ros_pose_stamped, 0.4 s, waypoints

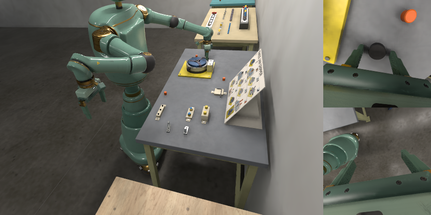R 162 -579 274, 0 0 -100, 0 -100 0, 110. L 488 510 16, 0 0 -100, -26 97 0, 62. Base. Camera 705 -1123 805, -30 71 -63, 94 32 -10
right_pose: {position: {x: 0.1621, y: -0.5794, z: 0.2740}, orientation: {x: 1.000, y: 0.000, z: 0.000, w: 0.000}}
right_gripper: {position: 0.1100}
left_pose: {position: {x: 0.4876, y: 0.5104, z: 0.0164}, orientation: {x: 0.129, y: -0.992, z: 0.000, w: 0.000}}
left_gripper: {position: 0.0619}
base: {forward: 0.0000, left: 0.0000, turn_left: 0.000}

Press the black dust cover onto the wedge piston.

right_pose: {position: {x: 0.1621, y: -0.5793, z: 0.2741}, orientation: {x: 1.000, y: 0.000, z: 0.000, w: 0.000}}
left_pose: {position: {x: 0.4883, y: 0.5103, z: 0.0158}, orientation: {x: 0.129, y: -0.992, z: -0.001, w: 0.000}}
left_gripper: {position: 0.0294}
base: {forward: -0.0001, left: 0.0000, turn_left: 0.000}
